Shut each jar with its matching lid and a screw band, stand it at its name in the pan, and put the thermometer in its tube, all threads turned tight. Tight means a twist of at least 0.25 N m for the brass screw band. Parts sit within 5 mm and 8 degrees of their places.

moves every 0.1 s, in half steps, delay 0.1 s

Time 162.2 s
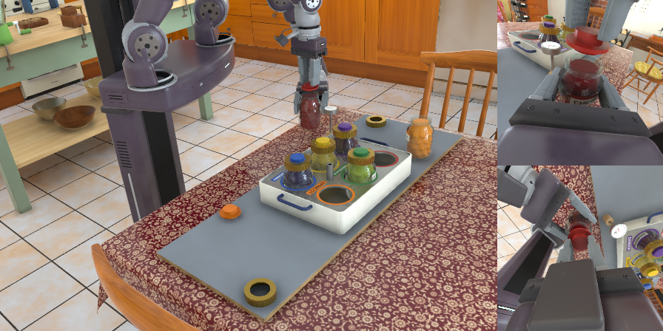C529 R535626589500600499566500425030e483523574 L533645584479518404402500521069e519571642

hold
hold
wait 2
L496496498
R495498496 L495496496
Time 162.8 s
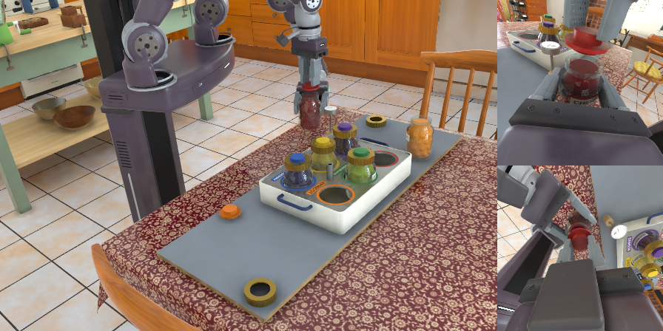C529 R535626589500600499566500425030e483524574 L533645584478518404402500522069e519571642

hold
hold
L498498499
R497498501500498500500
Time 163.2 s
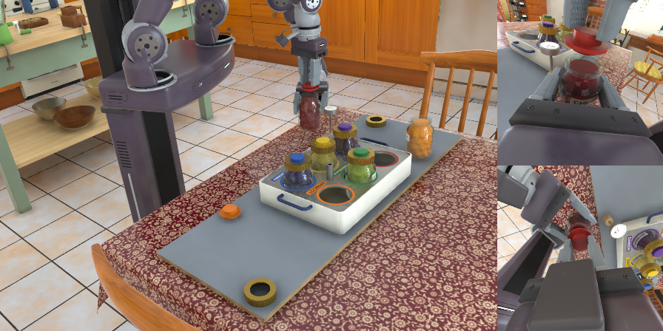C529 R535626589500600499566500425030e483523573 L532645584478518404402500522069e519571642

R497500501
R493512501
R490524502
R493524501
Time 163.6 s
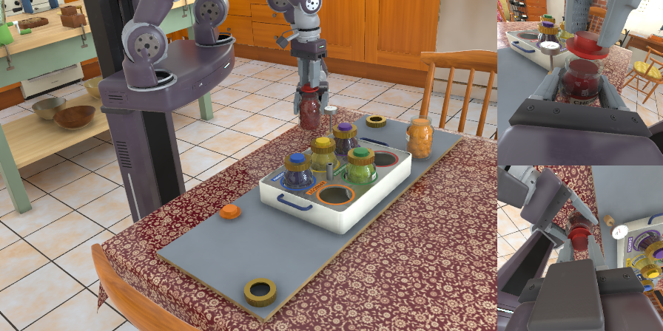C529 R534628589500600499567500426030e483524574 L532645584478518404402500522069e519571642

R494518499
R496510498 L498496499498500499500
R496504498500500500518
hold
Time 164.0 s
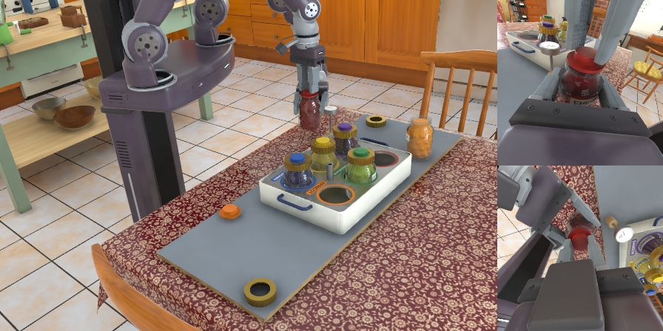C529 R534631589500600499567500426030e484526574 L532645584478517404402500522069e519571642

hold
hold
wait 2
R498470499
R503446499503492499503
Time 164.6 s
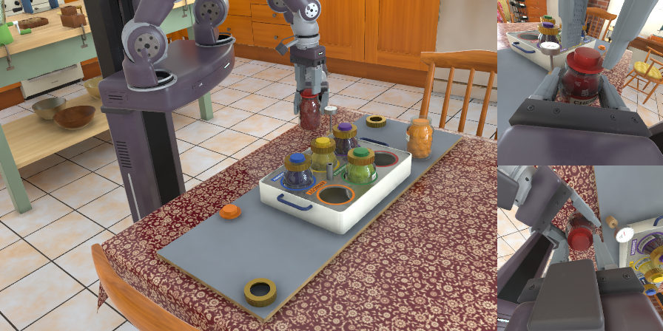C529 R534631589500600499567500426048e484526574 L533645584478517404402500522069e519571642

R522448504503466493500
R543468508503438490503
R560496509500420487500
R565518509498414486503
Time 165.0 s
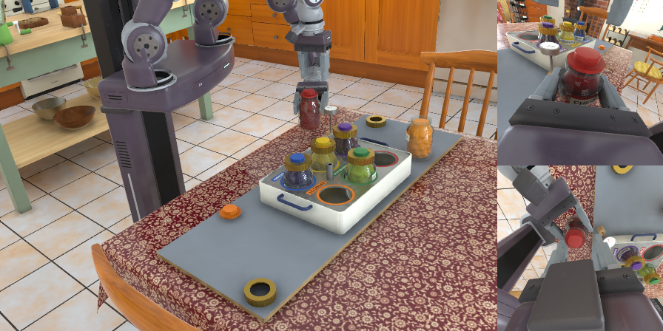C529 R541622590505600502587497450054e483523573 L532645584478517404402500522069e519571642

R566528510497410483500
R566532510494410481504
R566534510490410480500
R566534510488410479503
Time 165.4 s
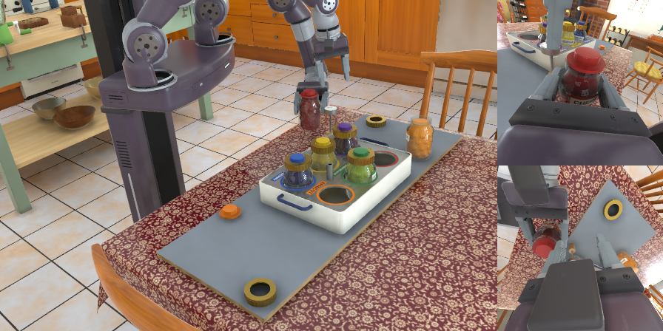C529 R555629592514599504598485514061e489531574 L533645584478517404402500522069e519571642

R567534508485410480500
R567534508481410480504
R567534508476412480500
R567534508473414478503
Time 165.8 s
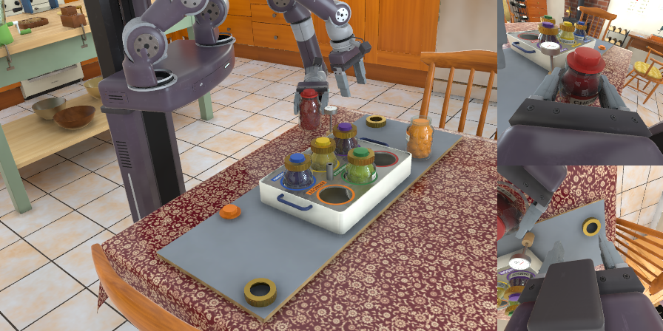C529 R570636594524597504565480573068e496543576 L533645584478517404402500522069e519571642

R567540508470414479500
R564544506468418483500
R547546505476442486500
R525544503485466490500
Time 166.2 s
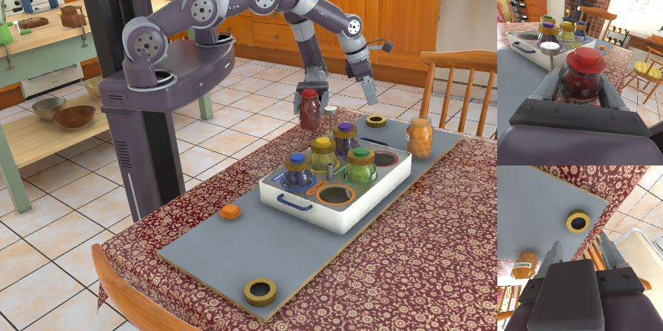C529 R583645596534594501510495599071e502558578 L533645584478517404402500522069e519571642

R511528501492484494500
R504510500
R500500500
hold
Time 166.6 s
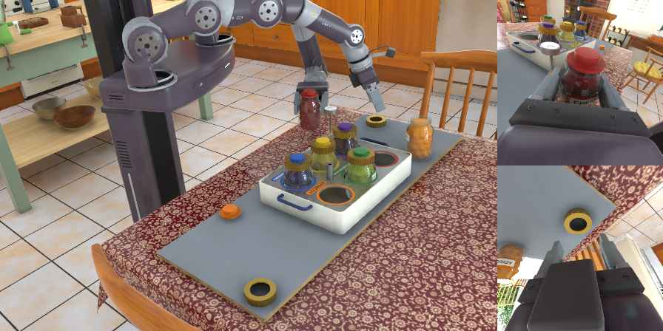C529 R586650596537593500499500600071e504567579 L532645584478517404402500522069e519571642

hold
R498518499
R498540499
R499550497
R499546497
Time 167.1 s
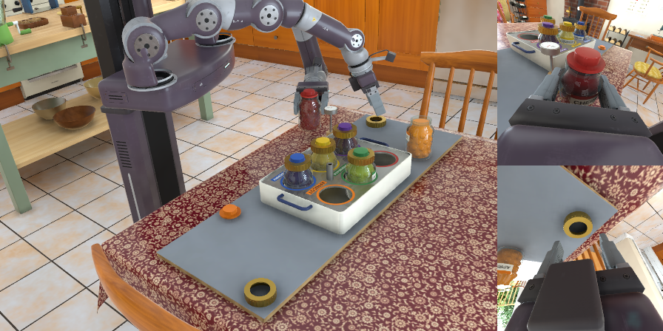C529 R586655596537593500500500600071e504571579 L532645584478517404402500522069e519571642

R498536499501500498500
R496524500
R496512498
R496506498
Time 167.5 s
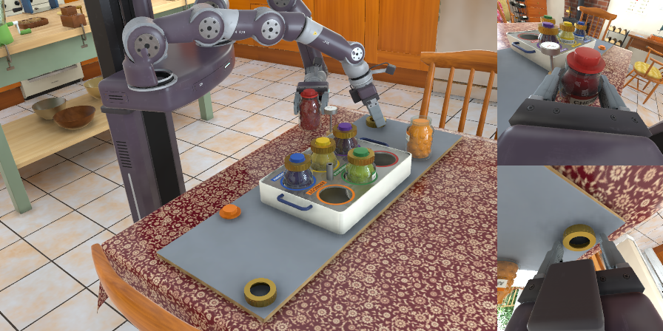C529 R586663596538593500500500600071e504579579 L533645584478517404402500522069e519571642

hold
hold
R498496499500500500476
hold
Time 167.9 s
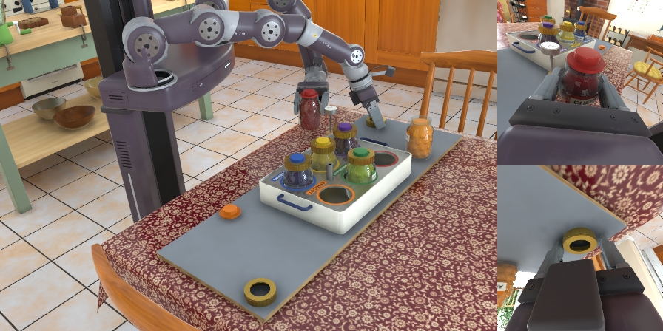C529 R586664596538593500500500600071e504580579 L533645584478517404402500522069e519571642

hold
hold
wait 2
R496468500
R494438499
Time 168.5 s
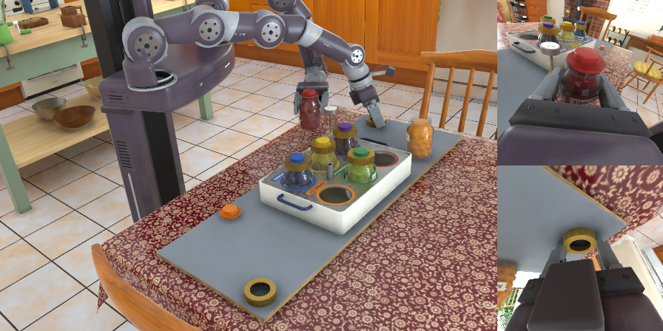C529 R587664596537593500500500600058e504580579 L533645584478517404402500522069e519571642

R490416497
R486410497
R476404495
R463406493
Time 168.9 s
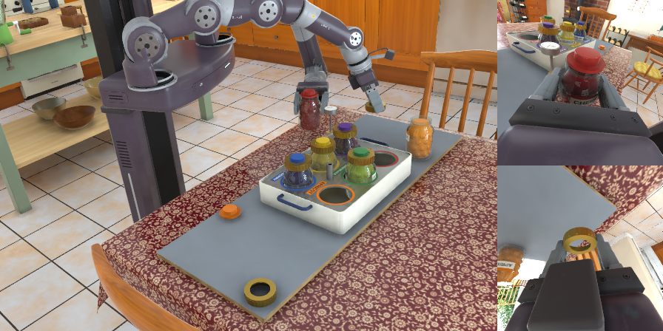C529 R585649596538592501500500600058e503564579 L532645584478517404402500522069e519571642

R444414491500498500500
R428426487
R409444485499498502500
R397462483
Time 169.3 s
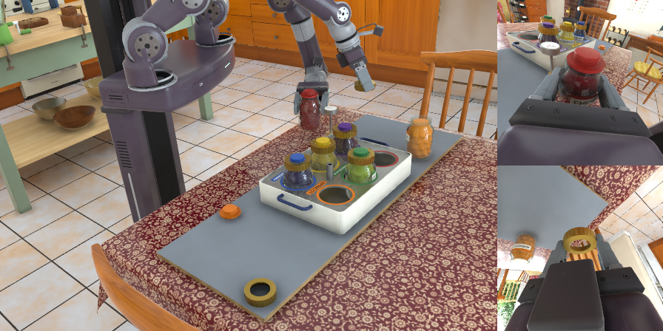C529 R575632594539592501499499600058e495542577 L533645584478517404402500522069e519571642

R391478483499498502500
R388486484
R386494483501496503500
R391502483
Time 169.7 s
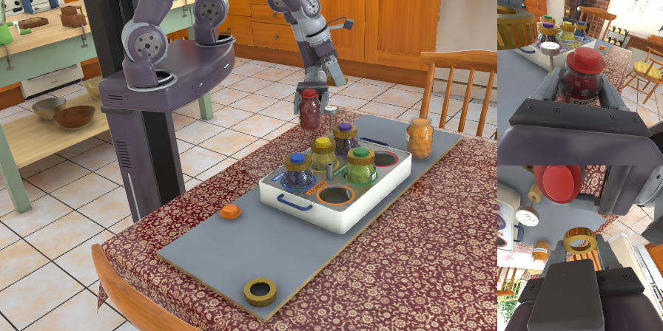C529 R554626591539592501497500600058e482525575 L532645584478517404402500522069e519571642

R416514486499498502500
R446522492499498502500
R473518496
R487508498
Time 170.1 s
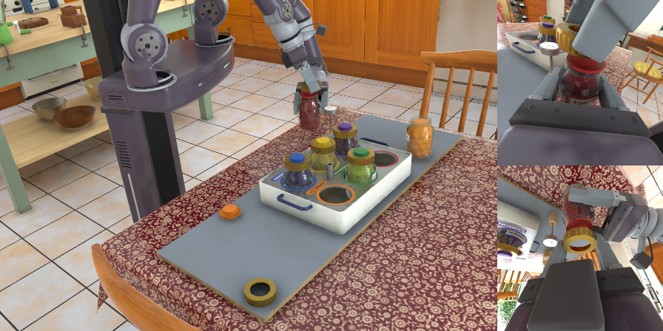C529 R537628589538592502495500600058e473520573 L532645584478517404402500522069e519571642

hold
hold
hold
hold
R498500499
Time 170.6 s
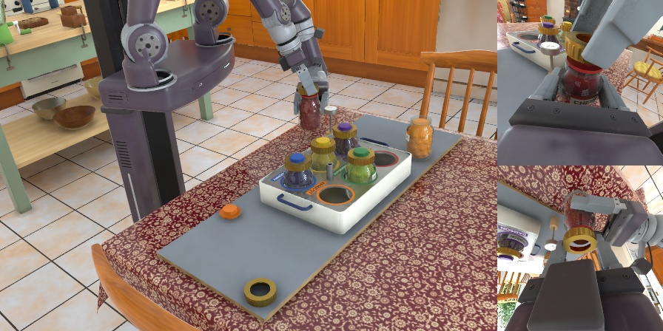C529 R535630589538593502495499600058e473521573 L532645584478517404402500522069e519571642

hold
hold
hold
R498504504
R499512506
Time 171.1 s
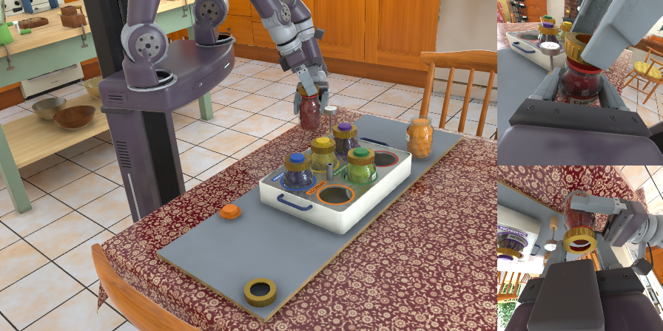C529 R535630589538593502495499600058e473521573 L532645584478517404402500522069e519571642

R498516504
R497514501
R497506501
R496502500
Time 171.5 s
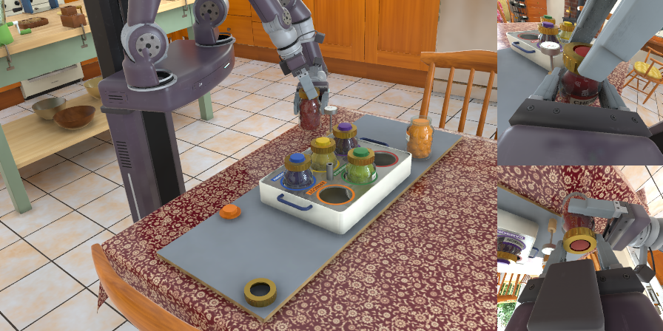C529 R536633589538593502495500600058e474524574 L533645584478517404402500522069e519571642

hold
hold
R496500498
R496502498
R496502500
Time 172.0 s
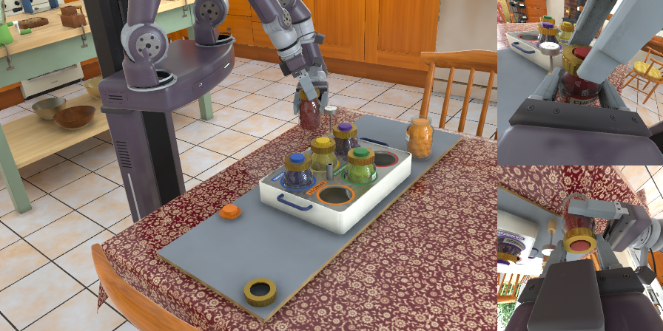C529 R536634589538593502495499600058e474524574 L532645584478517404402500522069e519571642

R496502500500500500511
hold
hold
hold
R496498498499500502500
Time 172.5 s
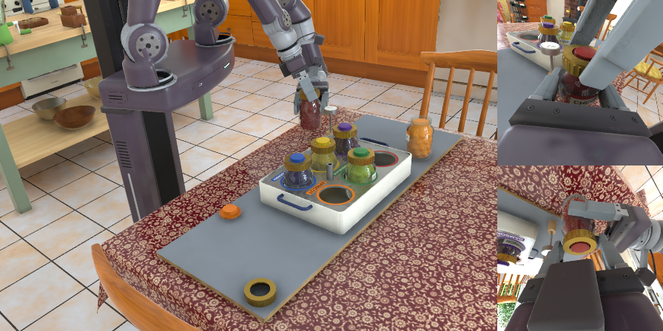C529 R536634590538593502495499600069e474525574 L533645584478517404402500522069e519571642

R495498497497500514500
R495500497498500528500
R494504499499500539500
R491502500498500546500
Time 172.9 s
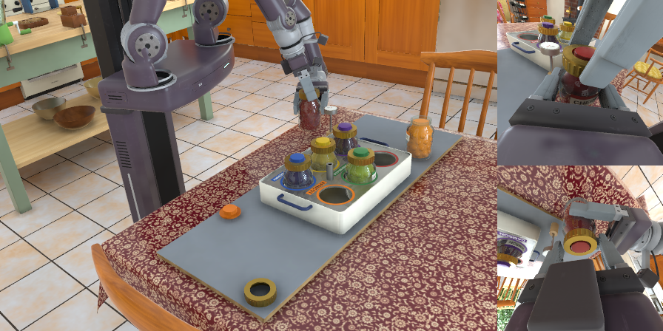C529 R535634589528596501495501600069e479523575 L532645584478517404402500522069e519571642

R490496502500498542478
R490496502501498525500
hold
R496498500
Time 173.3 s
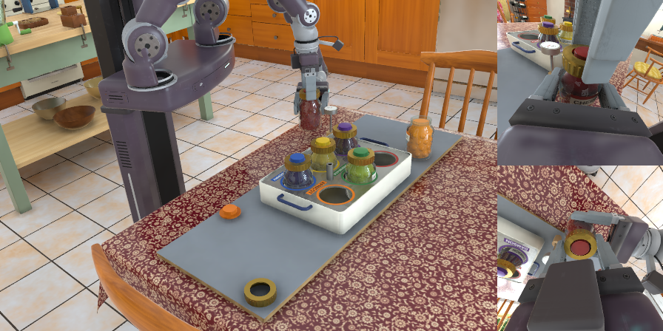C529 R534635589501600500494500600058e486527575 L532645584478517404402500522069e519571642

R496498500500512500500
R498500499500544500500
R498500499500576500500
R496500498502598501500
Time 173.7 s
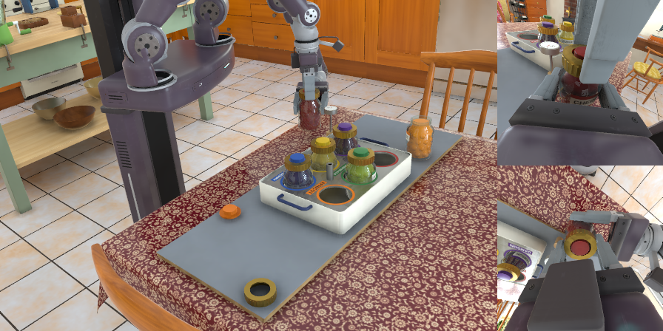C529 R534635589501600500508500600058e486527575 L532645584478517404402500522069e519571642

R496500500502610501500
R496500500500616500500
R496500500500618500500
R496500500502616501500
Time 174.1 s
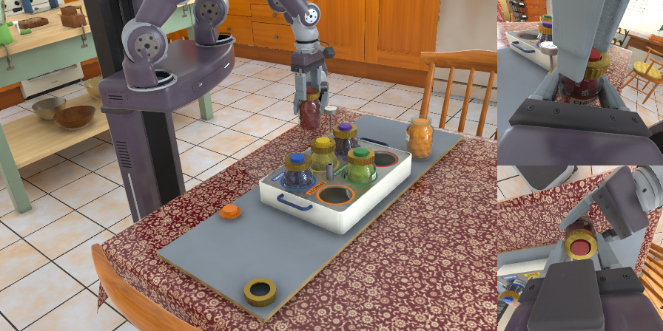C529 R534635589501600500576499565058e486527575 L532645584478517404402500522069e519571642

R496500498502616501500
R496500498502616501500
R496500500500616500500
R496500500500616500500
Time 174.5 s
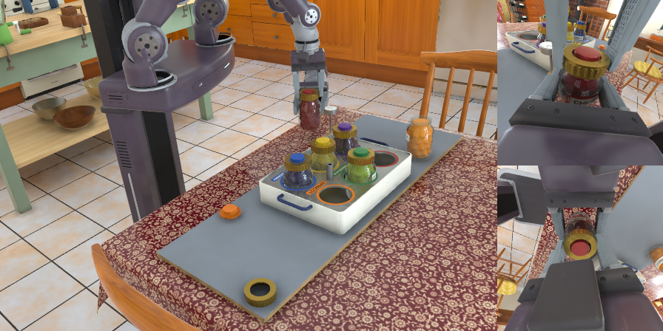C529 R534635589501600500597500475058e486527575 L532645584478517404403501522069e519571642

R496500500500616500500
R496500500500616500500
R496500500500616500500
R496500500499616497500
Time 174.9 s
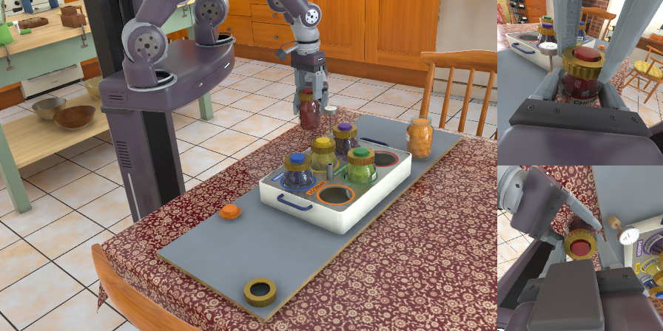C529 R534635589500600500554500416058e487528575 L532645584478517404403502522069e519571642

R496500500499616497500
R496500500500616500500
R496500500500616500500
R496500500500616500500
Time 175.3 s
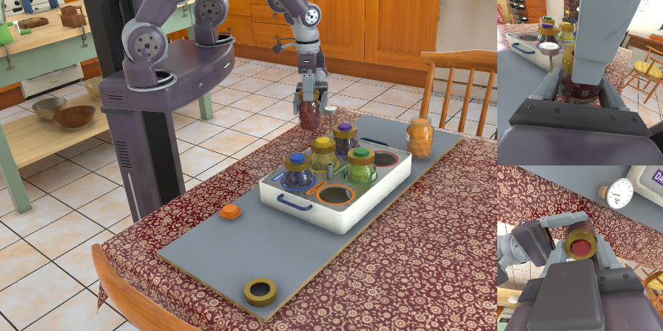C529 R534635589500600500471500404058e487528575 L532645584478517404403501522069e519571642

R496500500501616498500 L499496497
R495500502499616497500
R496500503498616499500
R496500503501616498500
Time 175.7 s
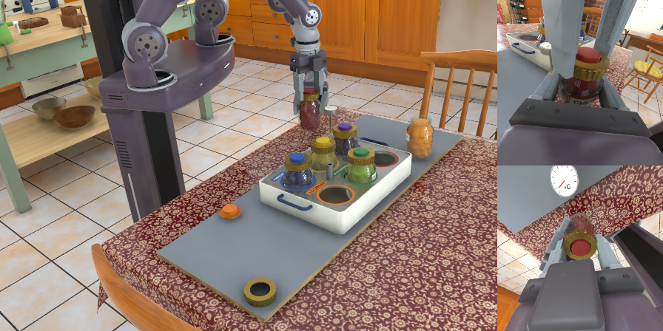C529 R534635589500600500405500469058e487528575 L532645584478517404403502522069e519571642

R497500501501618498500
R497500501501618498500
R497500501499612497500
R497500501499600497500
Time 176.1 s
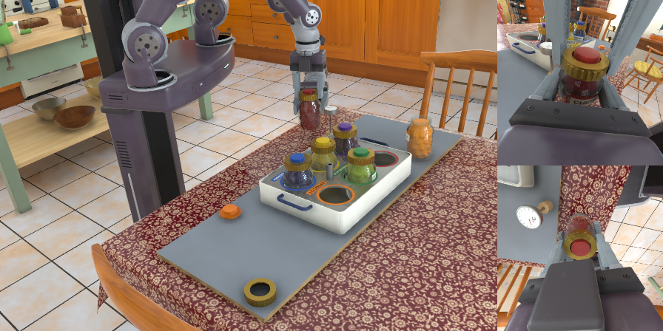C529 R534636589499600500410499543058e487528575 L532645584478517404403501522069e519571642

R497500501499582497511
R497500501499546497500
hold
hold
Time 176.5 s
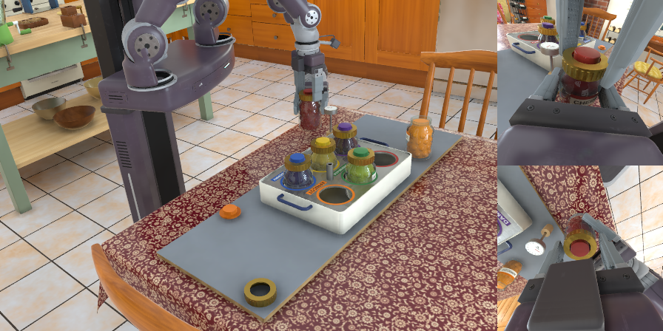C529 R534636589500600500448500585069e487528575 L532645584478517404402501522069e519571642

R498498499500488500500
R498498499500456500500
R498498499501424498500
R498498499503400499500
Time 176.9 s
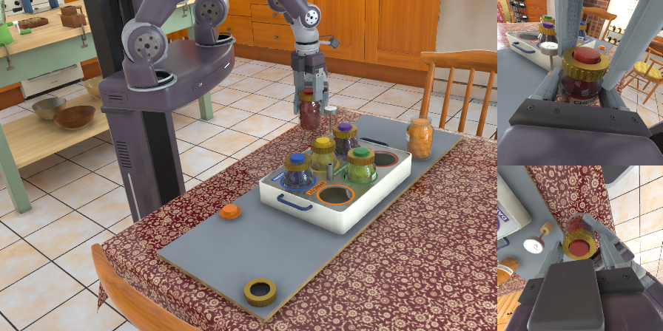C529 R534636589500600500437500578069e487528575 L532645584478517404402500522069e519571642

R496498498500388500500
R498498499500382500500
R498498499500382500500
R496498498500382500500
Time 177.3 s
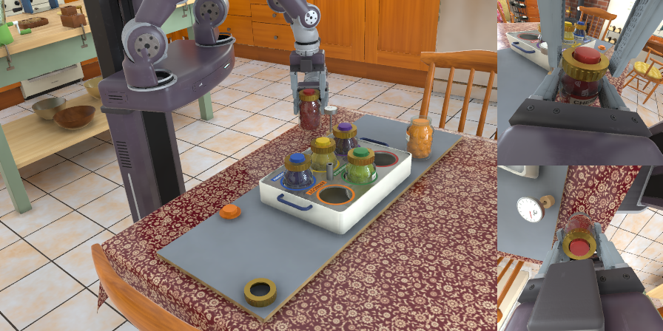C529 R534636590501600500400501510069e486528575 L532645584478517404402500522069e519571642

R496498498500382500500
R498498499500382500500
R498498499500382500500
R496498498500382500500
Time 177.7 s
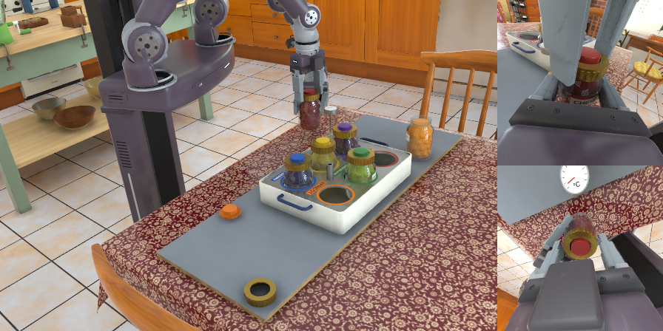C529 R534636589501600500429501430069e486528575 L532645584478517404402500522069e519571642

R496498498502386501500
R498498499500398500500
R498498499500418500478
R497498501500454500500
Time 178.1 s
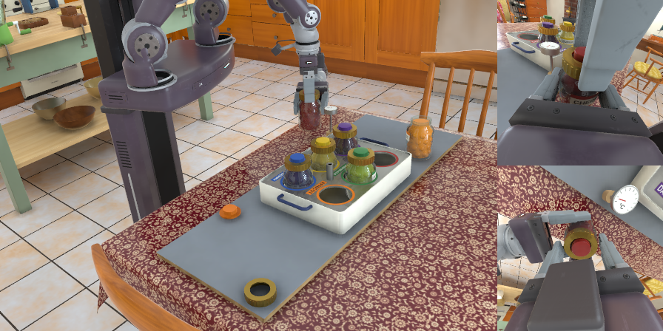C529 R534636589500600500503500400069e486528575 L532645584478517404402500522069e519571642

hold
hold
R497498501500512500500
R497498501500544500500
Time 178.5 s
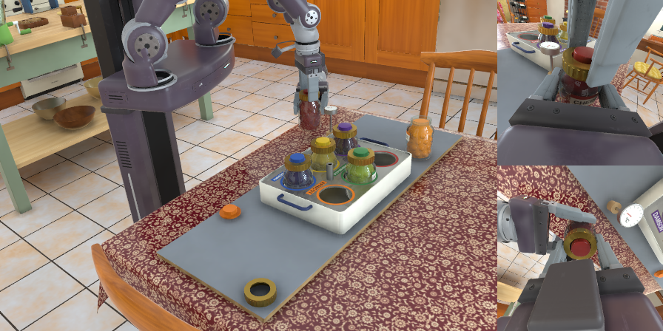C529 R534636589500600500523500403058e486528575 L532645584478517404402500522069e519571642

R497500501500578500500
R496500498500602500500
R496500498501614498500
R497498501501618498500
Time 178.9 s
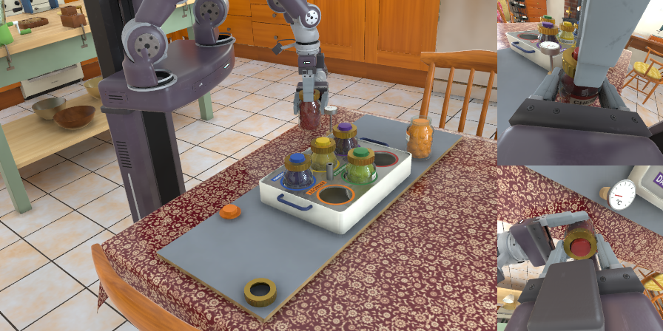C529 R534636589500600500474500403058e486528575 L532645584478517404402500522069e519571642

R497498501500618500500
R497500501502618501500
R497500501503618499500
R496498498501618498500
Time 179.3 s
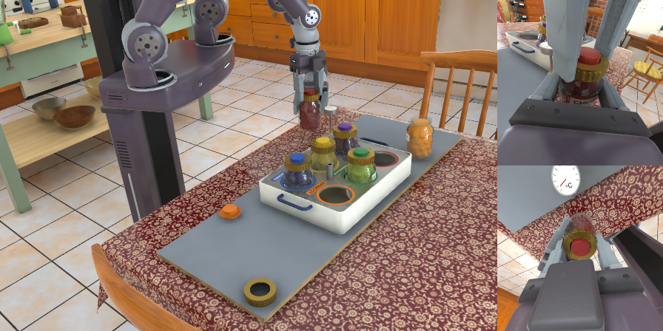C529 R534636589500600500410500457058e487529575 L532645584478517404402500522069e519571642

R496498500500618500500
R496500500500618500500
R497500501501614498500
R497500501501604498500
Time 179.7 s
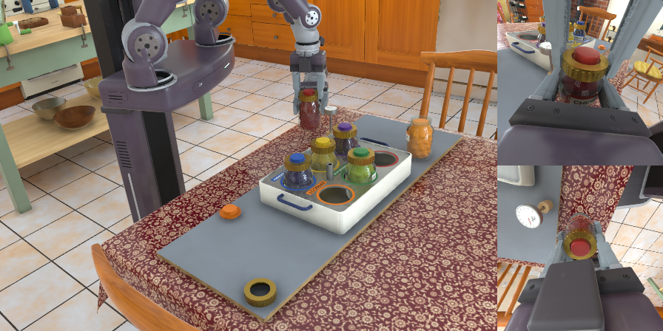C529 R534636589500600500409500542058e487529575 L532645584478517404403501522069e519571642

R496498500500588500500
R494500499500552500500
hold
hold
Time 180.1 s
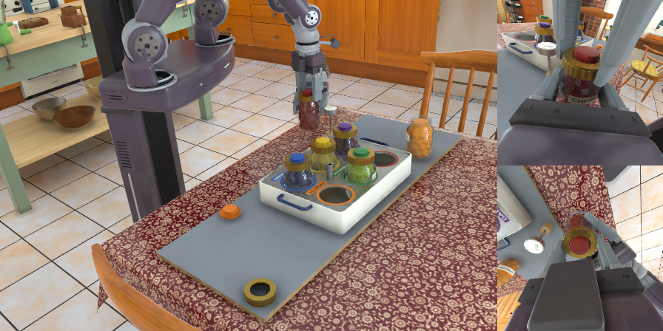C529 R534636589501600500445500584059e486529575 L532645584475517405403501525068e519572642

R498498499500500500500
hold
hold
hold
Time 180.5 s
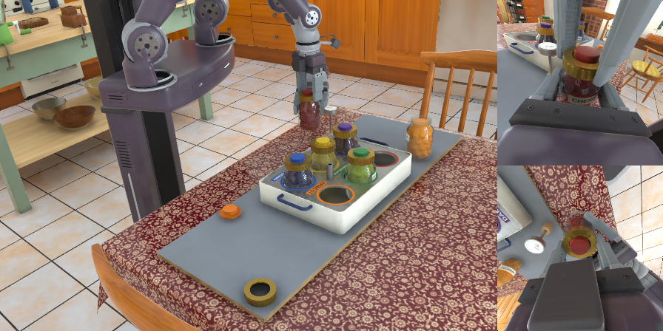C529 R535636589501600500445500583058e487529575 L532645584477517404403501524068e519571642

hold
R498498499500500500500
hold
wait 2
R496498500500502500514
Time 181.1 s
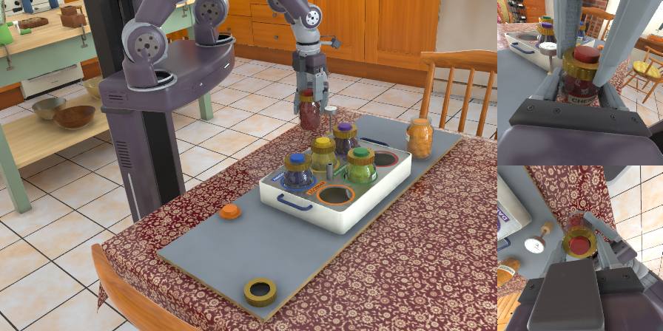C529 R535636589501600500444500583058e487529575 L532645584477517404403501523068e519571642

hold
hold
hold
R496498498500494500500
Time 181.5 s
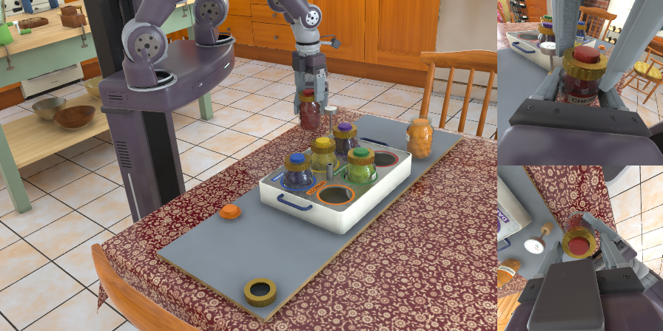C529 R535636589500600500445500583072e487529575 L532645584478517404402500522068e519571642

R494500499500468500500
R494500499500436500500
R496498500500410500500
R496498500500400500500
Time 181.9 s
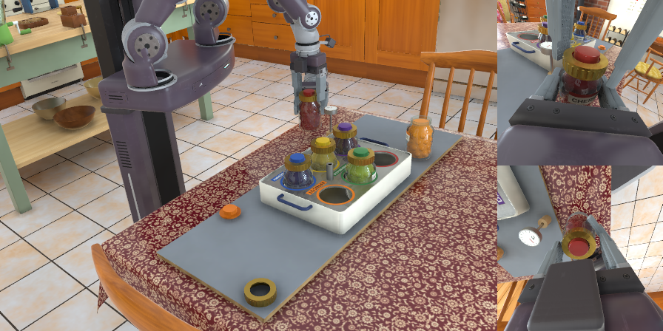C529 R534636589500600500416500554072e486529575 L532645584478517404402500522068e519571642

R496498498500396500500
R498498499500396500500
R498498499502396501500
R496498498502396501500
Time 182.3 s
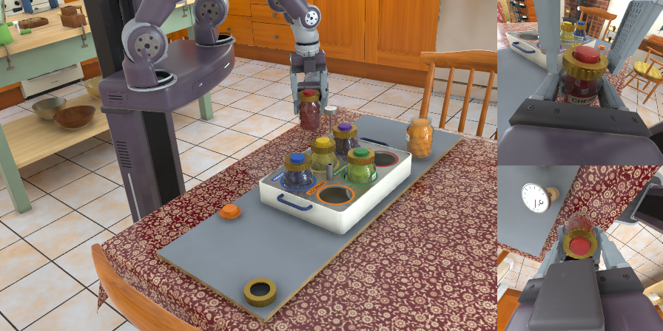C529 R534636589500600500401500490072e486529575 L532645584478517404402500522068e519571642

R496498498500394500500
R498498499499394497500
R498498499496396494500
R498498499494396488500
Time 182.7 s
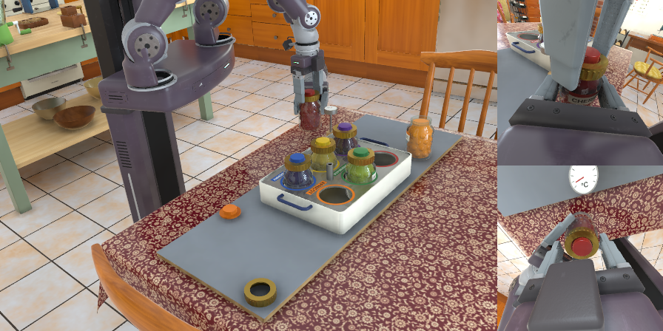C529 R534636589502600499444501417072e486528575 L532645584478517404402500522068e519571642

R498498499494396481500
R498498499496398476500
R500498500500410473500
R500498500502432477500
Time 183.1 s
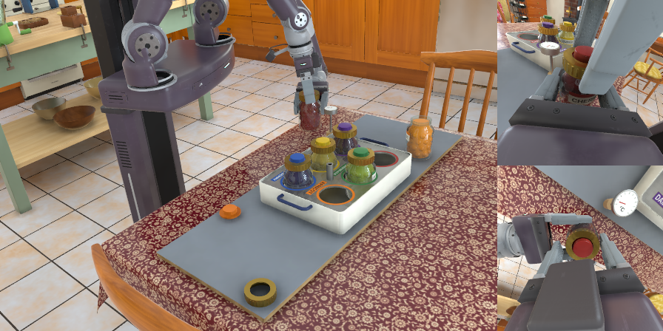C529 R534636590516599502506501400072e483526575 L532645584478517404402500522068e519571642

R498498499502464487500
R498498499500488496475
hold
hold
